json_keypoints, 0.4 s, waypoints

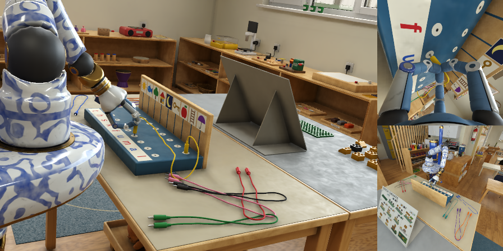R 512 196 819, 58 -39 -72, 60 -39 70, 1, tips 0 -6 131, 8 4 134, -10 4 133. Base. Camera -364 -764 1244, 73 62 -30, 67 -73 12
{"arm": {"points": [442.7, 243.3, 905.2, 505.9, 200.6, 812.0, 518.6, 192.3, 826.8], "thumb": [0.0, -6.3, 130.7], "index": [7.9, 4.2, 133.6], "middle": [-9.6, 4.1, 133.5]}, "base": [0.0, 0.0, 0.000]}

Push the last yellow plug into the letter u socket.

{"arm": {"points": [442.6, 243.6, 902.0, 506.2, 200.7, 809.1, 518.2, 192.9, 823.1], "thumb": [0.0, -2.3, 128.7], "index": [-3.0, -1.8, 125.7], "middle": [1.4, -0.9, 125.5]}, "base": [-0.2, 0.7, 0.000]}
